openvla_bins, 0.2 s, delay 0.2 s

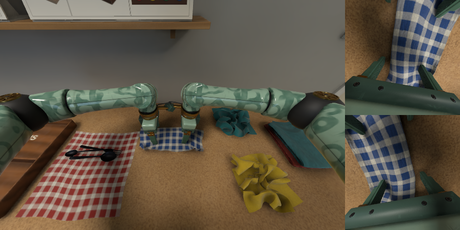R 51 77 525, -10 69 72, 2 -72 69, 86. L -75 81 522, 8 69 72, 0 72 -70, 86. Base. Head 0 46. Camera 1266, 0 -70 -72

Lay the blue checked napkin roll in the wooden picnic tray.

128 128 128 128 128 128 186 128 128 128 128 128 128 185 128 128 128 128 128
